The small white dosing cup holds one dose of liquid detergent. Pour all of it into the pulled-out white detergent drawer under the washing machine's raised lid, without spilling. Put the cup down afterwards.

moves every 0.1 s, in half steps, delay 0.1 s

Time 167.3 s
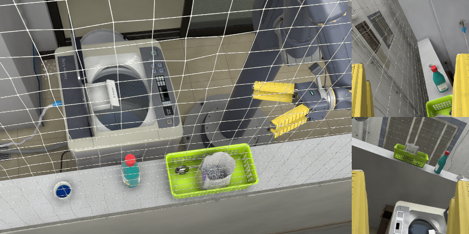C564 R525787533523507403406478476110e549857610 L567736369402507482485534593110e583672426

hold
L494500499497500496500
L487500500493498492500
L471502501485496486500
L455504501478494481500
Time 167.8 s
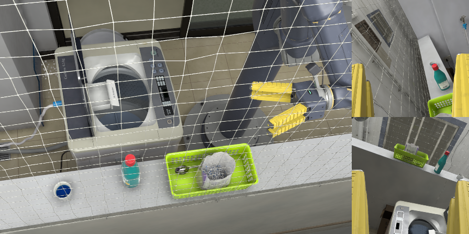C564 R525787533523507403406478476110e549857610 L564736369403511480486540591110e576674429

L437506501467492471500
L424508501459490465500e341586581
L414510503452490461500e339612591
L413514501449492462500e348632585
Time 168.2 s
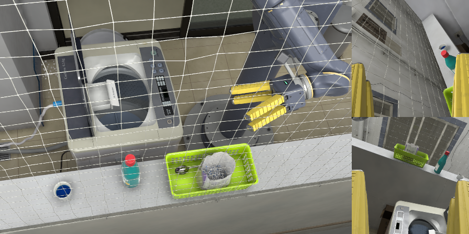C564 R525787533523507403406478476110e549857610 L551737370408525470492562578110e553685440

L416516500448494464500e361650573
L413516501447498463500e377666563
L411518502442502463500e394678554
L409520501439506462500e413682543
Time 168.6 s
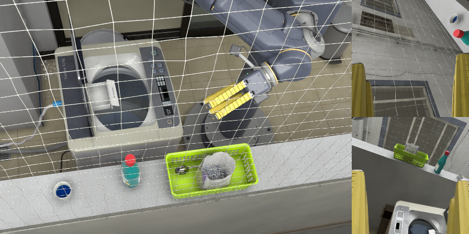C564 R525787533523507403406478476110e549857610 L533740370418536456512587548110e524716456

L409522501439510462500
L411522502439514462500
L412522502439518462500
L413522501439522460500
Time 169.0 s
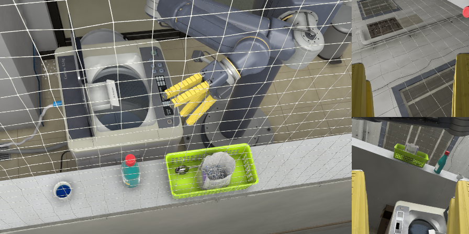C564 R525787533523507403406478476110e549857610 L511745371424537446544590499110e508761464

L415522501440524458500e490634489
L417522502442526459500
L420524501443528457500
L421524502445530458500
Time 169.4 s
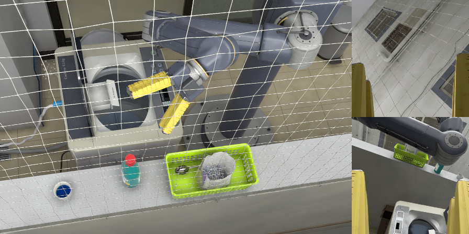C564 R525787533523507403406478476110e549857610 L493750371426537444565562455110e507785461

L423524503447530457500
L423524503448530455500
L425526504449530453500
L429528506452532453500
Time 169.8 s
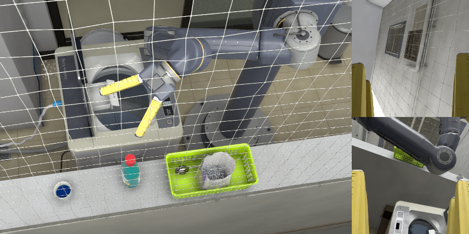C564 R525787533523507403406478476110e549857610 L477755372427541446565516425110e508798458

L431528505453532451500
L434528504454532449500
L436532505455532450500
L438534504458532449500
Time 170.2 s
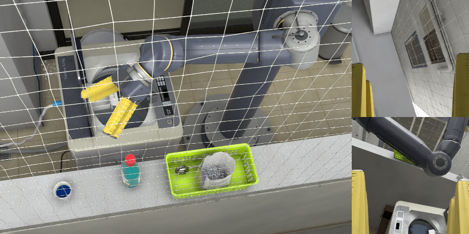C564 R525787533523507403406478476110e549857610 L464761373431549447546473415110e509802455

L441538503456532448500
L444542502458534449500
L446546501459534447500
L452550499459532447500
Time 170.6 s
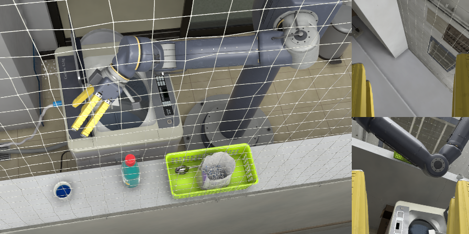C564 R525787533523507403406478476110e549857610 L452769373439557446508436423110e510805451

L453554500459532447500
L459558498460534445500
L464562496460534445500
L469568494462534446500
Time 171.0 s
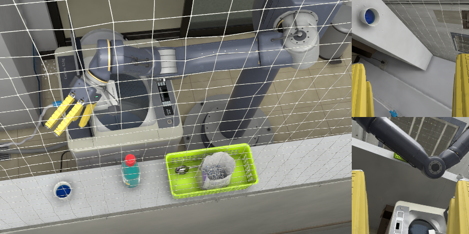C564 R525787533523507403406478476110e549857610 L442781373450563441462423449110e511809448

L476570495462532446500
L485574490462532444500
L492576489463532442500
L499578488463532442500e521550484
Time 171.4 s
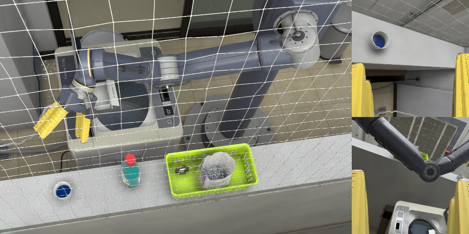C564 R525787533523507403406478476110e549857610 L437799371463564432420441488110e514819444

L503578488465532443500
L511574487466530446500
L513568486469528450500
L514556489475522459500
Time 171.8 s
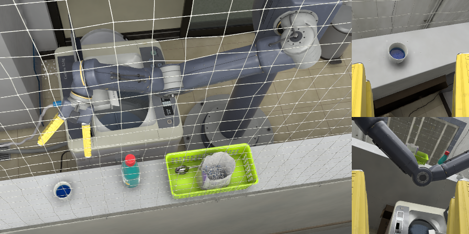C564 R525787533523507403406478476110e549857610 L439813369471559425405473516110e518827442

L511544490481516466500
L509532495487512476500
L506522496492508485500
L504510497496504494500
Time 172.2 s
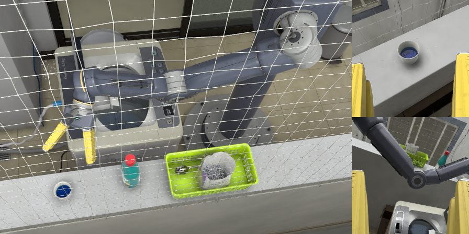C564 R525787533523507403406478476110e549857610 L441821367475555421404498529110e523835441

hold
hold
L497506492500500500473
L496514480
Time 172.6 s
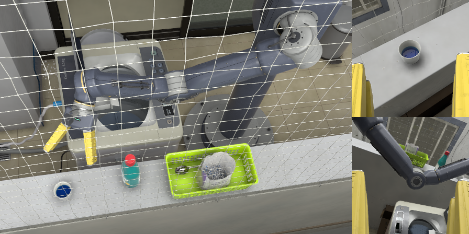C564 R525787533523507403406478476110e549857610 L441822366475555420405500530110e524836441

L492526465498502499500
L491534454497504501500
L487542445497508501500
L485544439499508502500
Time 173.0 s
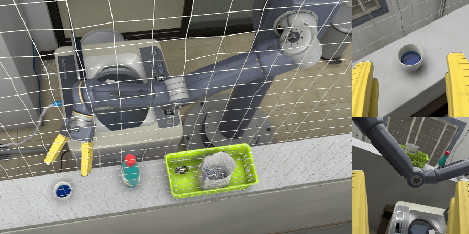C564 R525787533523507403406478476110e549857610 L439829357473554420405501532084e525838434

L484540446499508502500
L486532456
L489522468
L491518473
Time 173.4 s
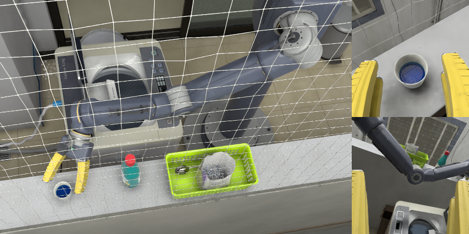C564 R525787533523507403406478476110e549857610 L436836348470553421406500535084e527838427

L492512479
L494510484
hold
hold
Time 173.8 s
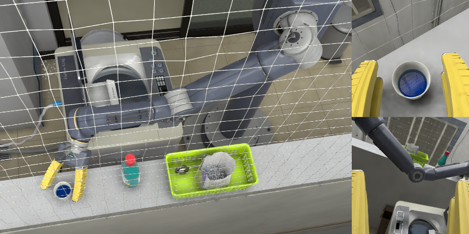C564 R525787533523507403406478476110e549857610 L435838344470553421406500535084e527837424

L500500500
hold
L500500500500500500463
hold
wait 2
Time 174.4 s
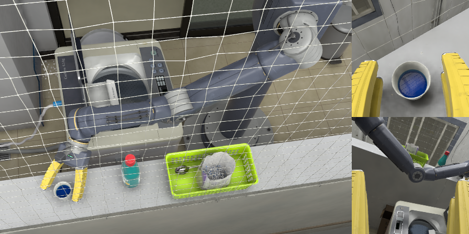C564 R525787533523507403406478476110e549857610 L435838344470553421406500535083e527837424

hold
hold
hold
hold
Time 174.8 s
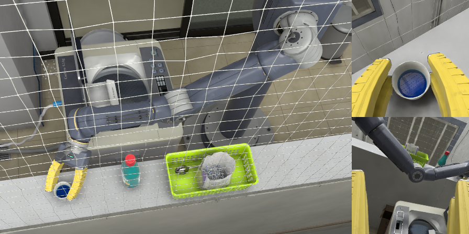C564 R525787533523507403406478476110e549857610 L435838344470553421406500535050e527837424

hold
L500492500500500500496
L501480503
L506466510e497496501
L512458521500502500500
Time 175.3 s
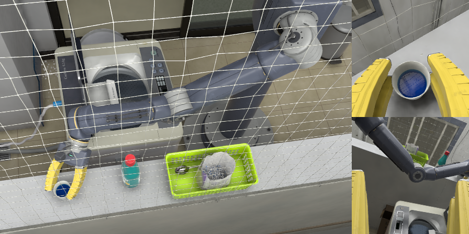C564 R525787533523507403406478476110e549857610 L435836345470553421407500536049e526836424

L525460541500504500500
L537470562500506500500
L547486578498510499500
L551502589499514497500
